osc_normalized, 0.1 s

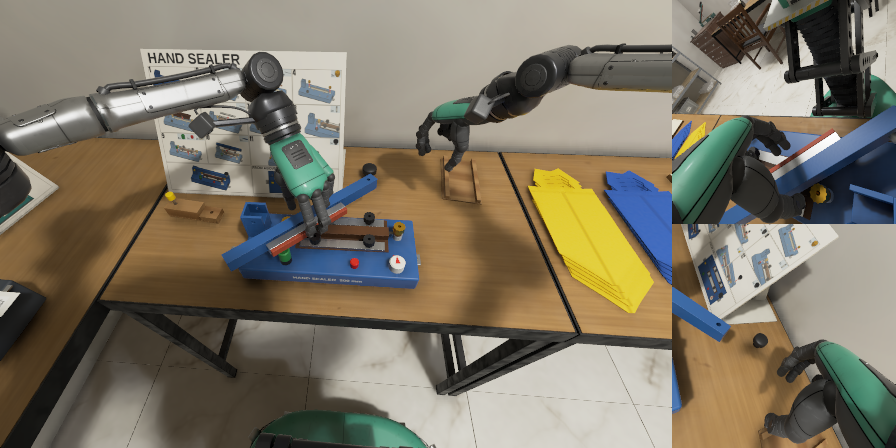R 616 -154 133, 0 1 -100, 77 64 0, 47, tips 15 16 125, 23 78 125, 7 78 125, -10 40 66, -22 39 59. L 465 95 110, -2 2 -100, 74 67 0, 56, tips 15 -11 124, 24 -82 125, 6 -82 125, -10 -41 65, -22 -39 60. Base. Head 4 43. Camera 151 6 496, 61 6 -79, 8 -100 -1

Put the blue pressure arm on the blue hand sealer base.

[0.000, 0.000, 0.000, 0.000, 0.000, 0.000, 0.02, 0.000, 0.000, 0.000, 0.000, 0.000, 0.000, 0.000, 0.000, 0.000, 0.000, 0.000, 0.000, 0.000, 0.000, 0.000, 0.002, 0.000, -0.026, 0.000, 0.000, 0.000, -0.07, 0.000, -0.025, 0.000, 0.000, 0.020, 0.000, -0.001, 0.020, 0.000, 0.000, 0.000, 0.000, 0.000, 0.000, 0.000, 0.000, 0.000, 0.000, 0.000, 0.000]
